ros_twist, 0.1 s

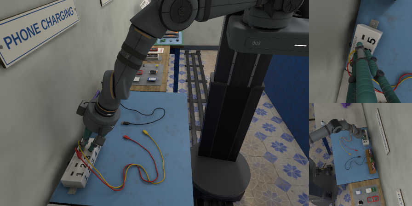R 470 -558 65, 9 -50 -86, -91 32 -28, 23. Base. Camera 837 -206 588, -77 -20 -61, -23 97 -3

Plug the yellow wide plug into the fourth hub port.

twist: {linear: {x: 0.000, y: 0.000, z: 0.000}, angular: {x: 0.00, y: 0.00, z: 0.00}}
gripper: {position: 0.034}
cmd_vel: {linear: {x: 0.000, y: 0.000}, angular: {z: 0.00}}
